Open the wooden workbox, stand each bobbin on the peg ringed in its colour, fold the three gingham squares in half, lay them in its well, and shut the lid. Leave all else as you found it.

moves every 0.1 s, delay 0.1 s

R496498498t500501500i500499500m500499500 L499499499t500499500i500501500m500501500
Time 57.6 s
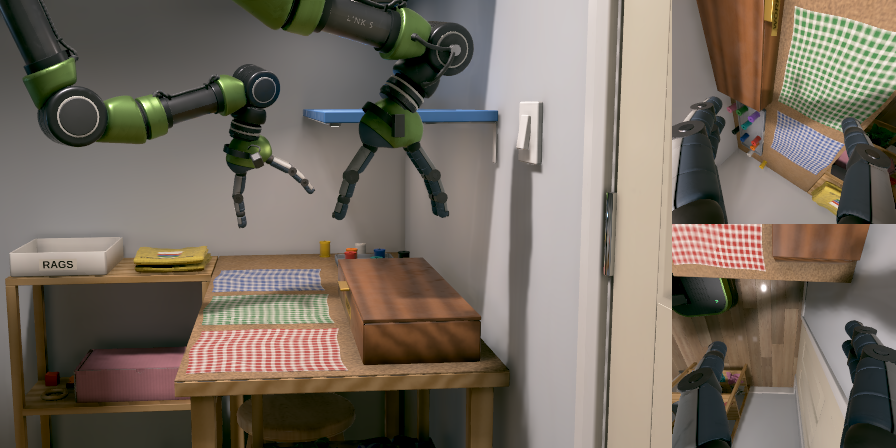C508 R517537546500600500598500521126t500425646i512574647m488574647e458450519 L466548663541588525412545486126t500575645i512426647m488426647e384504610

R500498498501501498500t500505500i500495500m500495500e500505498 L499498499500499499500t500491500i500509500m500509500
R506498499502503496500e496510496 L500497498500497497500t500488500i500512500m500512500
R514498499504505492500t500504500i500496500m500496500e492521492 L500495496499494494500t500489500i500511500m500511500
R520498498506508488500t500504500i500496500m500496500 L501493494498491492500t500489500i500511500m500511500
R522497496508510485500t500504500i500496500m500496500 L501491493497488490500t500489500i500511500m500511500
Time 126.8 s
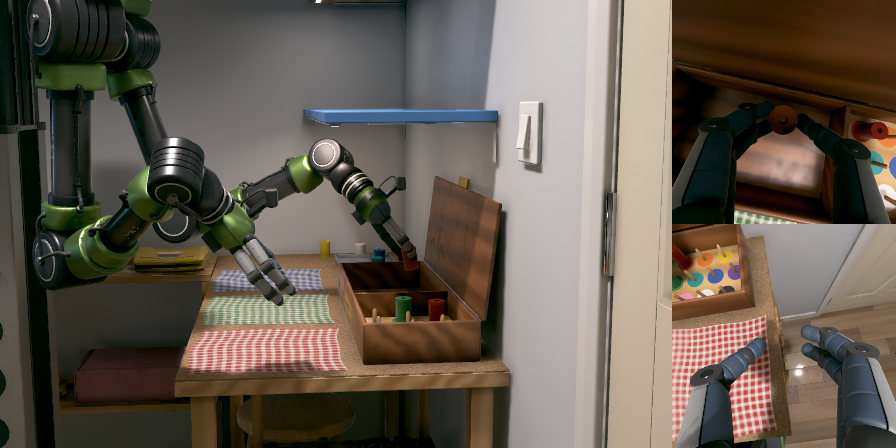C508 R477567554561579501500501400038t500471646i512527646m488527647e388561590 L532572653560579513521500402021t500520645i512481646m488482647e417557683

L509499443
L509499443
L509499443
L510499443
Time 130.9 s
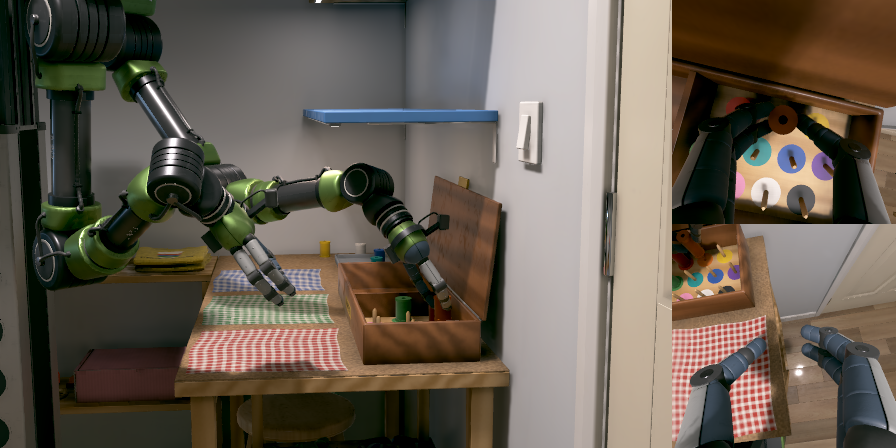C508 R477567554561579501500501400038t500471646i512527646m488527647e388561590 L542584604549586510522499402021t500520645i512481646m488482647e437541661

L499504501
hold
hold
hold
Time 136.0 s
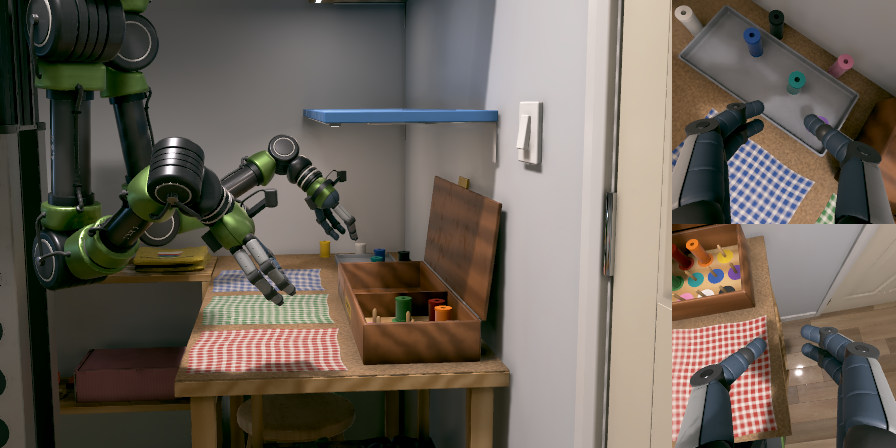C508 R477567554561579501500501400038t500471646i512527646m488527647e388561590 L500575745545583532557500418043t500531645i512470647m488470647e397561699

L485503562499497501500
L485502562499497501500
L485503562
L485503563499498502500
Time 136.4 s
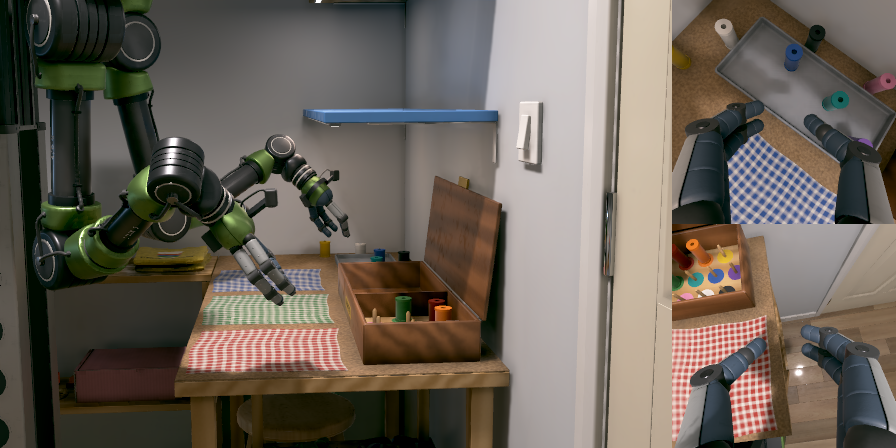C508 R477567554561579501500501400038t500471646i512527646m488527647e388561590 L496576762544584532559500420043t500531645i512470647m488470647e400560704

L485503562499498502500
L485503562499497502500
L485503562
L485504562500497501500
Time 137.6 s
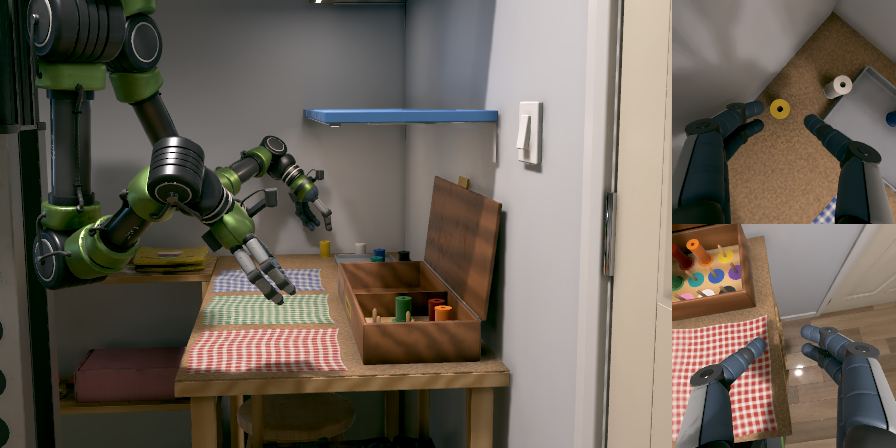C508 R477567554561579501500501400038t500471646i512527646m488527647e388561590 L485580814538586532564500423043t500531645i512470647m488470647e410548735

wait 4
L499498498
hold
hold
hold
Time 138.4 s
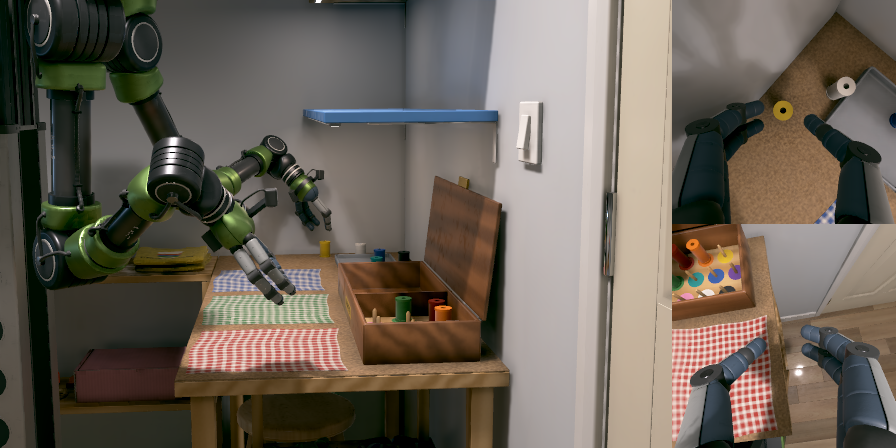C508 R477567554561579500500501400038t500471646i512527646m488527647e388561590 L485580814538587533564501423043t500531645i512470647m488470647e411548735

hold
L500503499500498499500
L501508500500495499500
L503515501499492499500
L505521501500489500500
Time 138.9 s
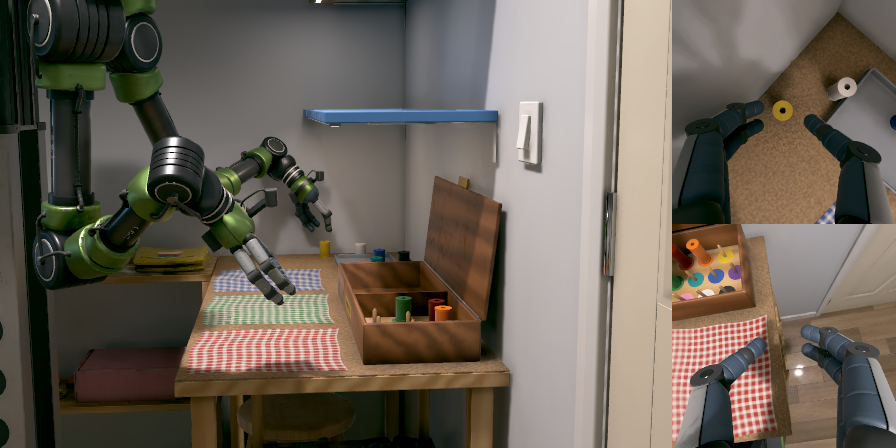C508 R477567554561579501500501400038t500471646i512527646m488527647e388561590 L485582814537586534567500426043t500531645i512470647m488470647e411549734

L506525502500487500500
L506526502500487500500
L505522502500488500500
L504518501500490499500
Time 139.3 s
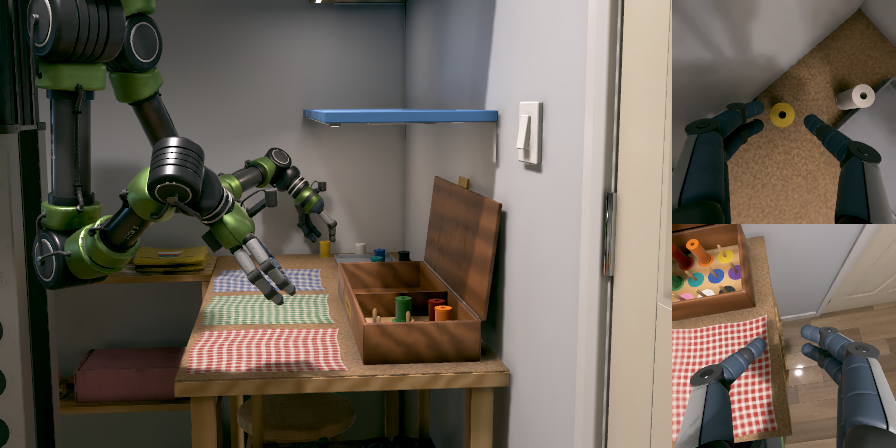C508 R477567554561579501500501400038t500471646i512527646m488527647e388561590 L487589815533587537575500434043t500531645i512470647m488470647e411549733

L503511500
hold
hold
hold
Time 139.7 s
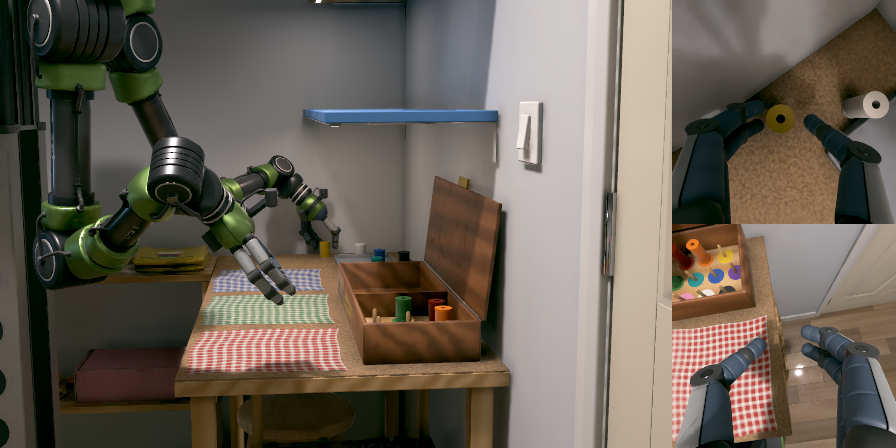C508 R477567554561579501500501400038t500471646i512527646m488527647e388561590 L488593816531587540580499440043t500531645i512470647m488470647e411550731

hold
Lt500496500i500504500m500505500
Lt500495500i500505500
Lt500495500i500505500m500505500
Lt500495500i500505500m500505500
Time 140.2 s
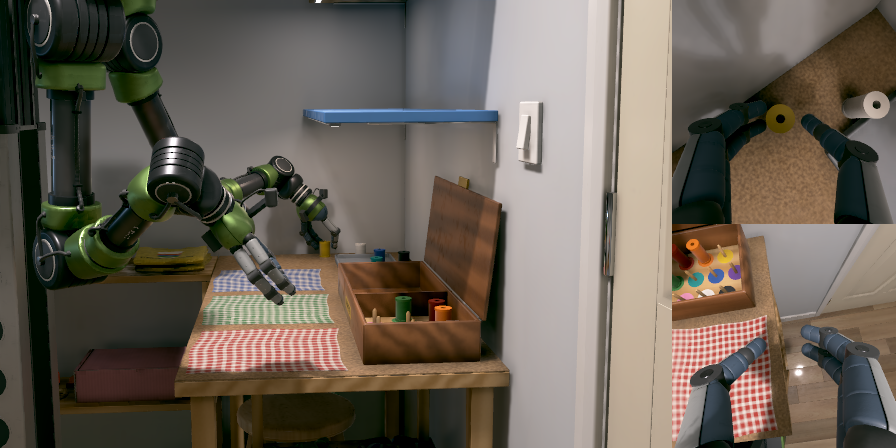C508 R477567554561579501500501400038t500471646i512527646m488527647e388561590 L488593816531586540580499440036t500527645i512474647m488474647e411550731

Lt500495500i500505500m500505500
Lt500495500i500505500m500505500
Lt500495500i500505500m500505500
Lt500495500i500505500m500505500
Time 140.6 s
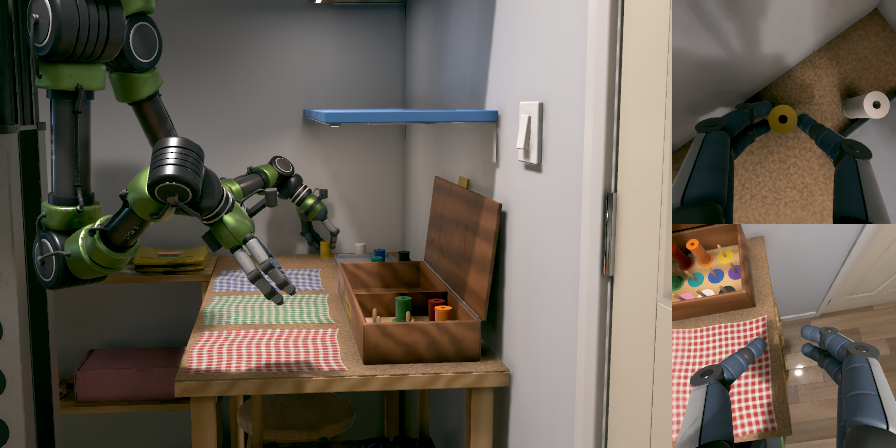C508 R477567554561579501500501400038t500471646i512527646m488527647e388561590 L488593816531586540580499440024t500521645i512479647m488480647e411550731

Lt500501500i500501500m500506500
Lt500496499i500503499m500503499
L499499500t500492497i500506498m500505498
Lt500487495i500508497m500507497
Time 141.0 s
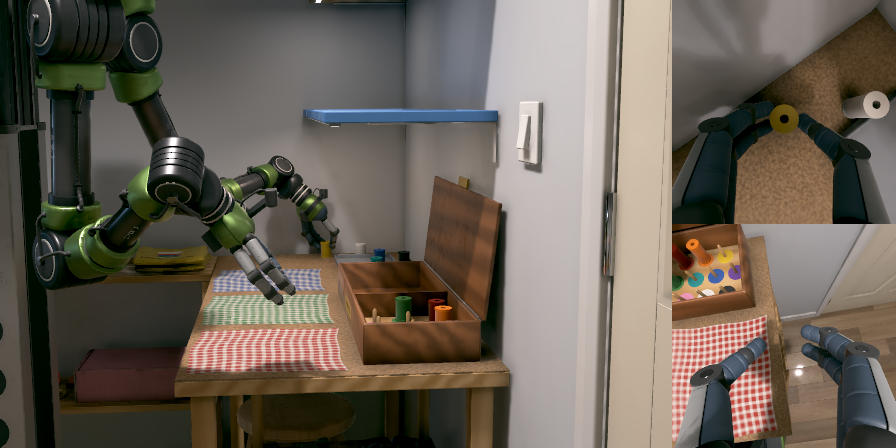C508 R477567554561579501500501400038t500471646i512527646m488527647e388561590 L488593816531586540580499440023t500521646i512481647m488482647e411550731

Lt500489496
Lt500489496i500509497m500508497
Lt500490497m500509497
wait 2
L499488499
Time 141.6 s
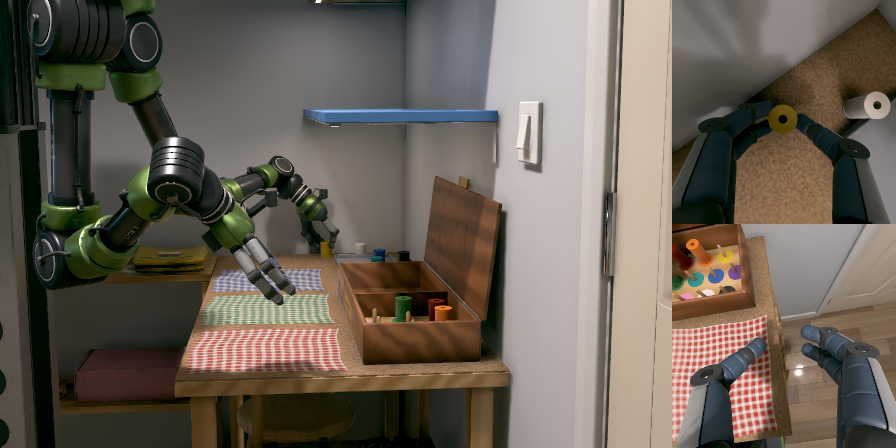C508 R477567554561579501500501400038t500471646i512527646m488527647e388561590 L488593816531586540580499440021t500519645i512481647m488482647e411550731

L498476499
L498464499
L498459497500501500500
L501463492501502499500
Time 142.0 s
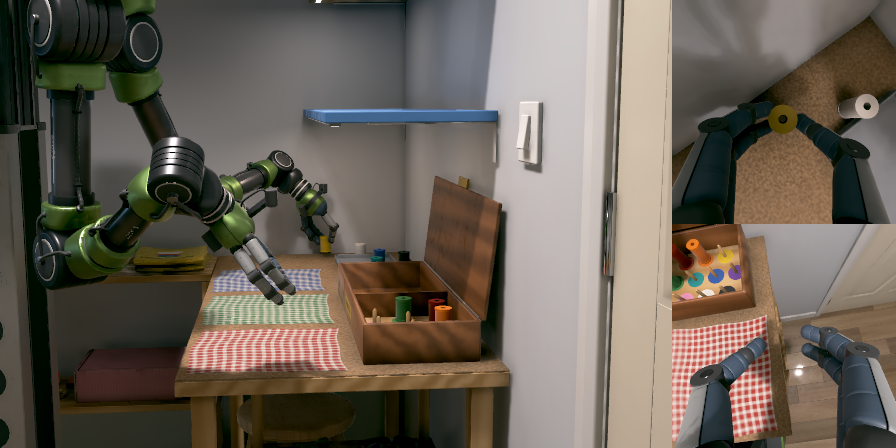C508 R477567554561579500500501400038t500471646i512527646m488527647e388561590 L488588816531586540580499440021t500519645i512481647m488482647e411550731

L504471485502504499500
L509479473502505498500
L513484463503506498500
L518487451503507498500
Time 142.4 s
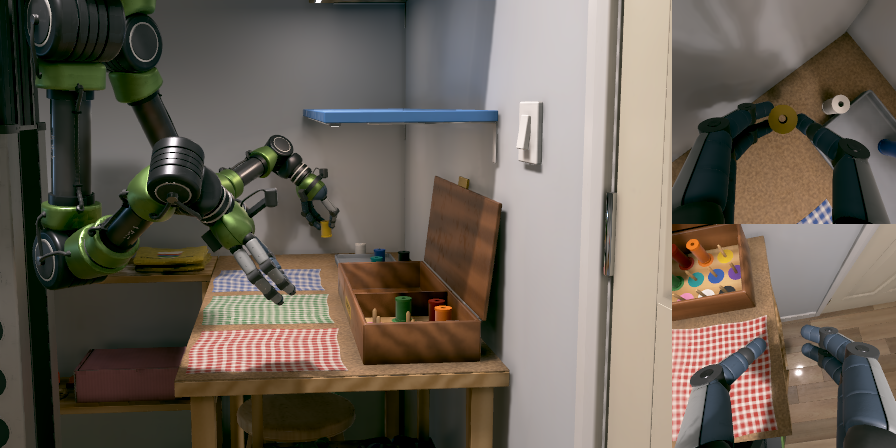C508 R477567554561579500500500400038t500471646i512527646m488527647e388561590 L489578811533585540577499437021t500519645i512481647m488482647e411551729

L521489442503507498500
L523490434502507497500
L525492430502506497500
L525493427502506497500
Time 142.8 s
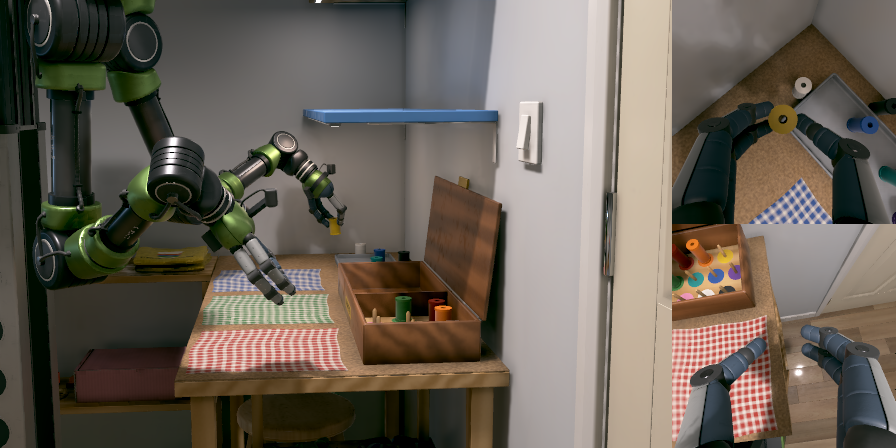C508 R477567554561579500500501400038t500471646i512527646m488527647e388561590 L495575796537584540573500432021t500519645i512481647m488482647e410554721

L525494426503506498500
L524495427503506498500
L522496429503506498500
L519497434502507497500
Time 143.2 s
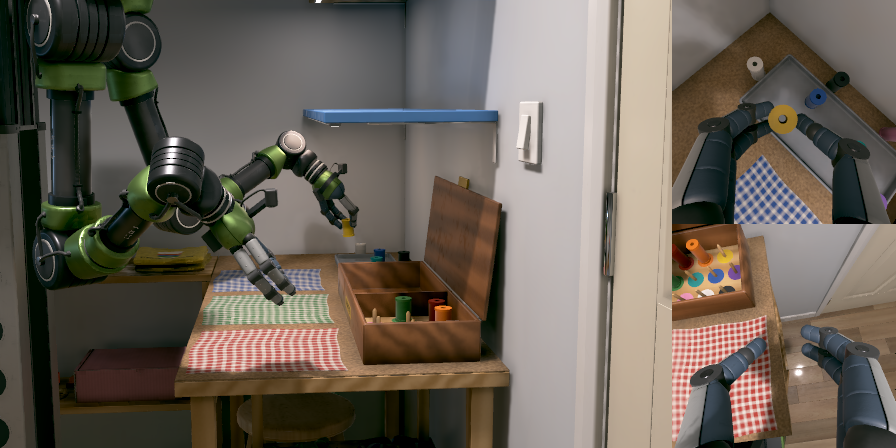C508 R477567554561579500500501400038t500471646i512527646m488527647e388561590 L504573771542581540568501427021t500519645i512481647m488482647e407558708

L517498437501507498500
L515498440500506499500
L515499441500506499500
L514499441500506499500
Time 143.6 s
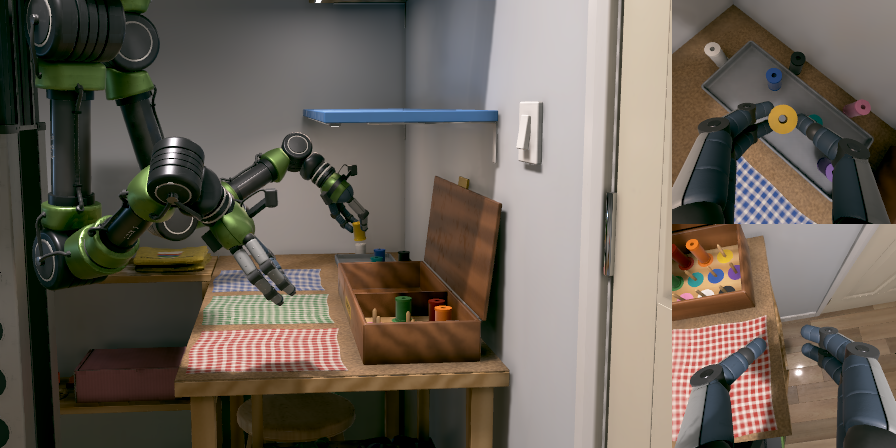C508 R477567554561579501500501400038t500471646i512527646m488527647e388561590 L510572752546580539563501423021t500519645i512481647m488482647e404560702

L514499441500506499500
L514498441500506500500
L514499441500506500500
L513499441500506500500
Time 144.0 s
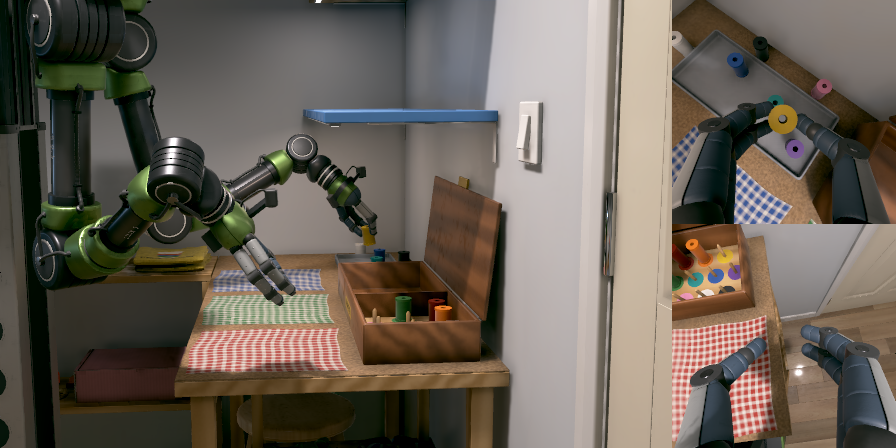C508 R477567554561579501500501400038t500471646i512527646m488527647e388561590 L514572736549579536559501420021t500519645i512481647m488482647e403560699

L513499441499506499500
L513498441499506499500
L513499440499506499500
L512499440500506500500
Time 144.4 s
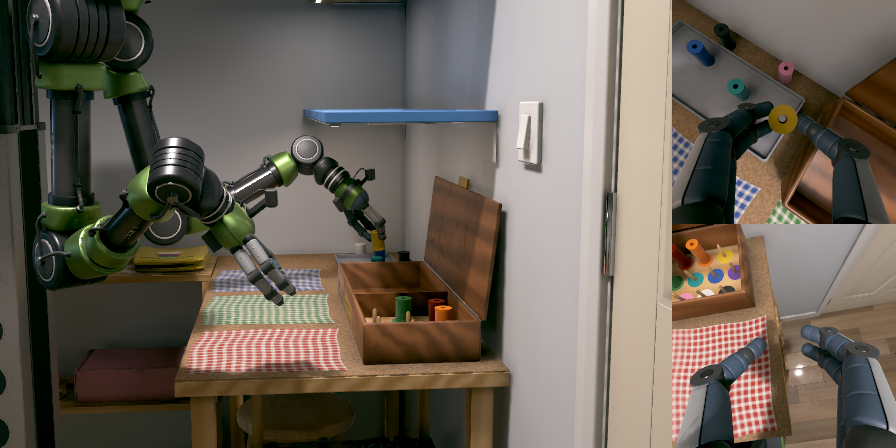C508 R477567554561579501500501400038t500471646i512527646m488527647e388561590 L520572716551580533554500416021t500519645i512481647m488482647e404561695

L512499440500506500500
L512499441500506500500
L511499441500506499500
L511499441500506499500
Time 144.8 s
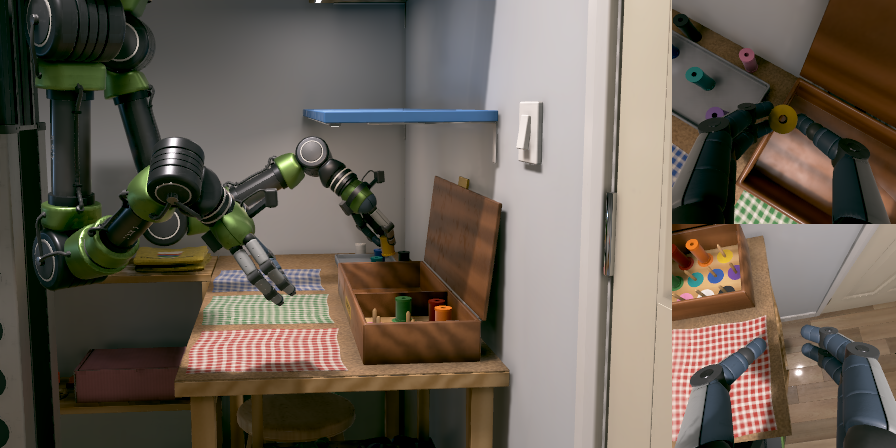C508 R477567554561579501500501400038t500471646i512527646m488527647e388561590 L523572699553579530549501413021t500519645i512481647m488482647e405560693

L511499440500506499500
L511498440500506499500
L510499440499506500500
L510499441500506500500
